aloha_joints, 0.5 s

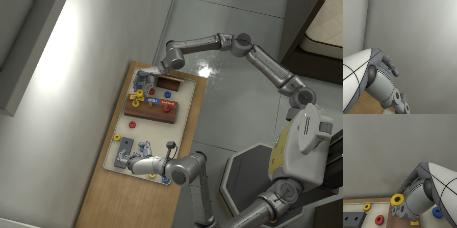R joints 88 48 -76 62 -71 34 -133, 829 -49 952, 7 74 -67, 100 -10 0, 17, tips 15 28 134, 16 75 135, 7 49 68, -12 47 60. L joints 98 73 -44 95 71 -84 108, 702 314 1309, 58 -58 -57, -70 -71 1, 27, tips 15 -21 123, 16 -81 124, 7 -47 80, -11 -43 71. Torso joints 506. Camera 484 616 2517, 10 -36 -93, -95 -32 2
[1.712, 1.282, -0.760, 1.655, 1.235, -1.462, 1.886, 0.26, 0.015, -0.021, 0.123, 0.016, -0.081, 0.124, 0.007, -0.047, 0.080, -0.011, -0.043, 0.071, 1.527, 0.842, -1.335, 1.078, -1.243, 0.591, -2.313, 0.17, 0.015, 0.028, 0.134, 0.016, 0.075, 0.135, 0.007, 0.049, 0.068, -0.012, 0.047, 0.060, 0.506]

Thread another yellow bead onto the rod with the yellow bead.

[1.712, 1.283, -0.760, 1.656, 1.235, -1.462, 1.887, 0.26, 0.015, -0.021, 0.123, 0.017, -0.082, 0.123, 0.007, -0.047, 0.080, -0.011, -0.043, 0.071, 1.507, 0.826, -1.307, 0.999, -1.212, 0.611, -2.391, 0.02, 0.014, 0.039, 0.132, 0.018, 0.065, 0.133, 0.007, 0.049, 0.068, -0.011, 0.046, 0.060, 0.507]
